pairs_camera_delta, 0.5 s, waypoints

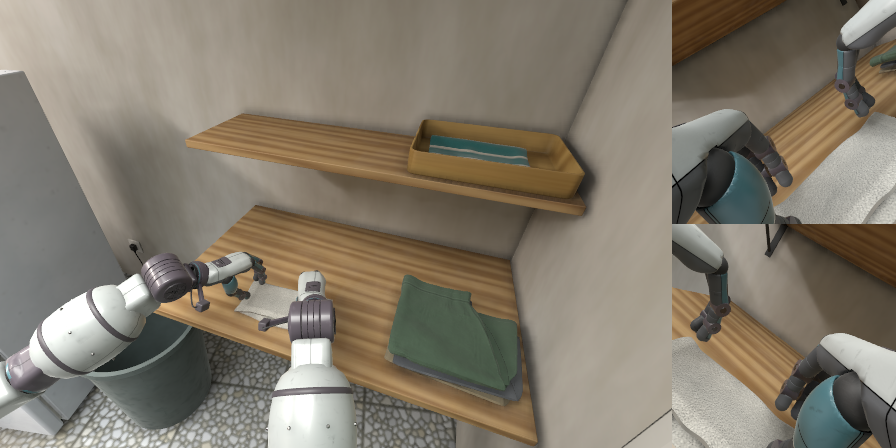R -67 213 851, -3 56 83, 4 -83 56, 34, tips 21 31 153, 30 85 155, 6 86 154. L -237 176 898, 22 60 77, -58 71 -40, 34, tips 21 -31 153, 30 -85 155, 5 -85 154. Base. Camera 1504, 2 -82 -57

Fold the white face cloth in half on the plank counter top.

R: position x=+5 y=+6 z=+23 rotation rx=-1.7 ry=+0.1 rz=-0.6 thumb thumb_x=+0 thumb_y=+0 thumb_z=+0 index index_x=+0 index_y=-1 index_z=+0 | L: position x=+5 y=+5 z=+23 rotation rx=-0.8 ry=-0.5 rz=+1.4 grip=+1 thumb thumb_x=+0 thumb_y=+0 thumb_z=+0 middle middle_x=+0 middle_y=+0 middle_z=+0 | base forward=+0 left=+0 turn_left=+0.0
